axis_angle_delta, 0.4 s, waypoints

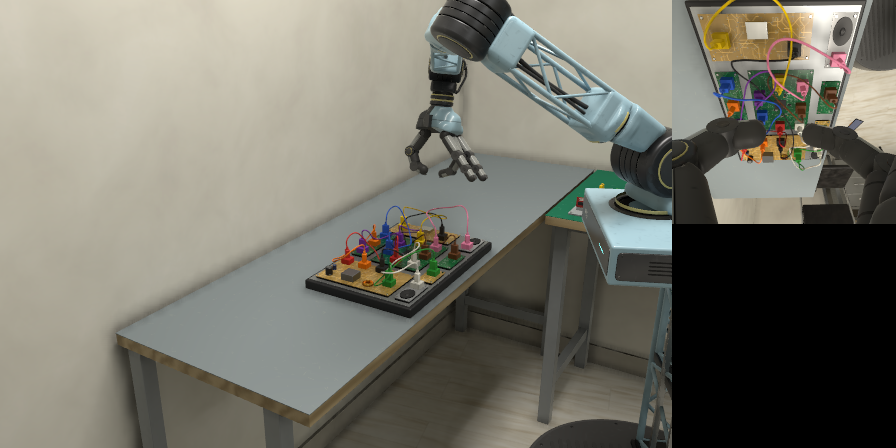R 529 -244 215, 9 22 -97, -89 46 3, 33, tips 0 -29 158, 30 125 157, 0 27 160, -30 125 157. Base. Camera 443 1474 739, 18 -92 -36, -98 -19 -3

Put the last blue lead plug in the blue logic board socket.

position: -4.4 -4.0 -4.8; rotation: 0.64 -0.23 -0.73 1.7; gripper: 3.3; thumb: 0.0 0.0 0.0; index: 0.0 0.0 0.0; middle: 0.0 0.0 0.0; ring: 0.0 0.0 0.0
base: 0.0 0.0 0.0
